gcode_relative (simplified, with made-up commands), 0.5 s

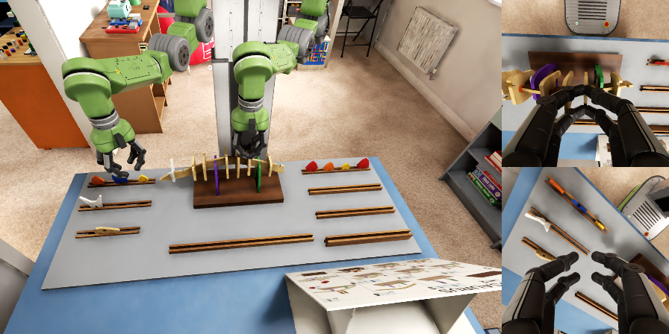R 473 -375 164, 1 1 -100, -65 76 0, 18, tips 18 -17 146, 18 17 146, -18 17 146, -18 -16 147. L 456 -42 184, 0 0 -100, -1 100 0, 0, tips 18 3 145, 18 -6 146, -18 -5 146, -18 5 146. Base. Camera 987 -115 698, -67 10 -74, 11 99 4

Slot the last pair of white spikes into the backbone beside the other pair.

T1 G91 G1 X8.2 Y-51.1 Z-17.3 A-0.1 B0.2 C19.2 S18.0
T2 G91 G1 X0.0 Y-0.3 Z0.0
